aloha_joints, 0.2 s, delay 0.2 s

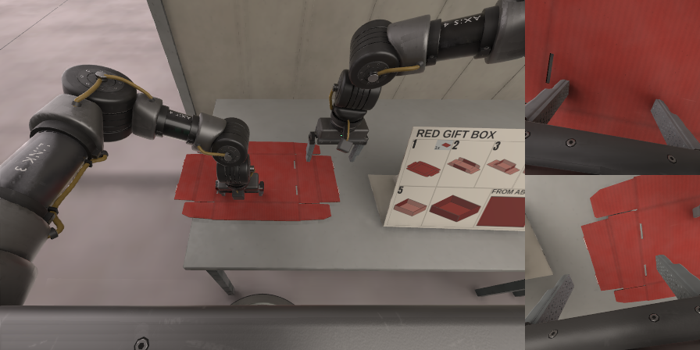R joints 108 23 -120 104 -63 11 -11, 520 -189 967, 0 1 -100, 0 100 1, 110. L joints 85 7 -116 99 -65 -24 1, 495 66 817, 26 0 -97, -1 -100 0, 110. Torso joints 761. Base. Head 0 55. Camera 121 0 1446, 57 0 -82, 0 -100 0
[1.476, 0.116, -2.018, 1.729, -1.135, -0.420, 0.021, 1.00, 1.893, 0.397, -2.102, 1.809, -1.108, 0.197, -0.196, 1.00, 0.761, 0.000, 0.000, 0.000, -0.001, 0.959]

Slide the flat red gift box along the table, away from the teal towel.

[1.445, 0.091, -2.034, 1.913, -1.218, -0.511, 0.236, 1.00, 1.893, 0.397, -2.102, 1.807, -1.108, 0.198, -0.197, 1.00, 0.761, 0.000, 0.000, -0.001, -0.002, 0.959]
